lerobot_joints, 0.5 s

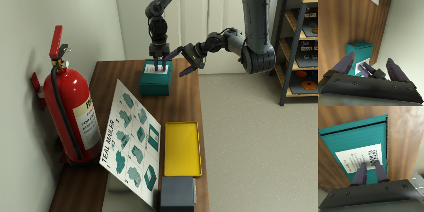R joints 41 18 -82 69 -55 -30 30, 399 -42 85, -1 17 -99, -100 -7 0, 28. L joints -12 17 -71 99 70 -27 -79, 307 68 176, 81 5 -59, 58 4 81, 94. Torso joints 762. Base. Camera 99 1301 1025, 18 -74 -65, -98 -18 -7
{"right_j1.pos": 41.1, "right_j2.pos": 17.8, "right_j3.pos": -81.5, "right_j4.pos": 68.9, "right_j5.pos": -54.6, "right_j6.pos": -30.1, "right_j7.pos": 29.7, "right_grip.pos": 30, "left_j1.pos": -11.7, "left_j2.pos": 17.2, "left_j3.pos": -70.6, "left_j4.pos": 98.5, "left_j5.pos": 70.0, "left_j6.pos": -27.3, "left_j7.pos": -78.8, "left_grip.pos": 100, "t1.pos": 762.0, "forward.pos": 0.0, "left.pos": 0.0, "turn_left.pos": 0.0}

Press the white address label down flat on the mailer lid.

{"right_j1.pos": 42.5, "right_j2.pos": 32.5, "right_j3.pos": -78.3, "right_j4.pos": 91.6, "right_j5.pos": -64.6, "right_j6.pos": -31.3, "right_j7.pos": 40.1, "right_grip.pos": 85, "left_j1.pos": -11.7, "left_j2.pos": 17.2, "left_j3.pos": -70.7, "left_j4.pos": 98.5, "left_j5.pos": 70.0, "left_j6.pos": -27.3, "left_j7.pos": -78.7, "left_grip.pos": 100, "t1.pos": 762.2, "forward.pos": -0.1, "left.pos": 0.0, "turn_left.pos": 0.0}
